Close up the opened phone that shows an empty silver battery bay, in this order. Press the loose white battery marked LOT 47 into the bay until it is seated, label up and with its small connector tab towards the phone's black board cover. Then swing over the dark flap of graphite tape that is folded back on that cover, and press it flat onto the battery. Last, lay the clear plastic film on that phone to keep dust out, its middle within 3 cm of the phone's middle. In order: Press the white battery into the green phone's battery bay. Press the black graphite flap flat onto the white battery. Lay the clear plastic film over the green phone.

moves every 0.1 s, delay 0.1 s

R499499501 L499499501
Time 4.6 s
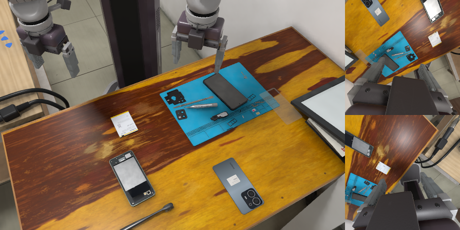C554 R428638385500600501405500530094e414530431 L519631382500600500404500529094e504514418

R491499502 L493505501500497500500
R479499504 L483514500501494501500
R465499506 L471525498501490502500
R452500508 L462534497502486503491
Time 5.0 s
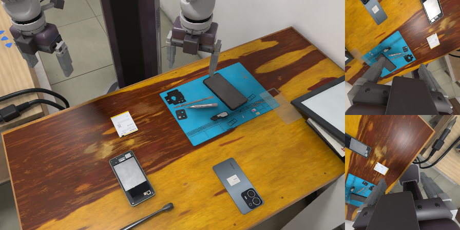C554 R420638386500600501405500530094e409529431 L512638382499600501402499521094e502518413

R446500510 L457539499503483503500
R446499511 L455540500503483503493
R454499511 L455540501503483502500
R465499509 L455540502503483502500
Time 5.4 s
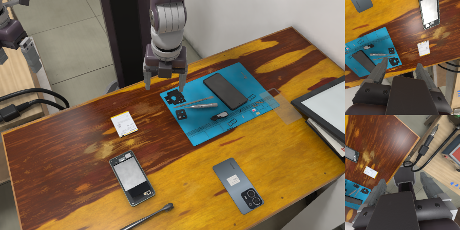C554 R399638390501600501405501530094e398526433 L494655381495600506400495496078e494531399

R478499507 L455540504504483502500
L455540505504482501500
L456540505504483500500
L458539506505483499500
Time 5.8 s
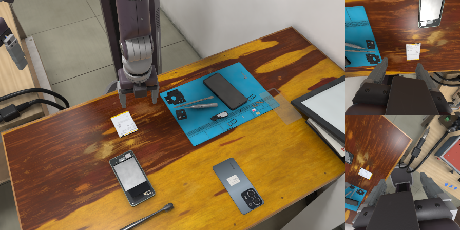C554 R393638392500600501405500530094e395525434 L475673383493599511405497470078e480547390

L464533506504486499500
L472524505503489500500
L483514503502493501500
L493505501
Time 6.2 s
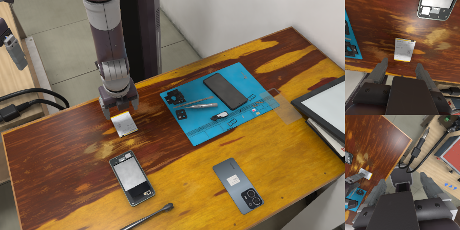C554 R393638391500600501405500530094e395525434 L463685385493598516411501454078e470558388

hold
L500499500
hold
hold
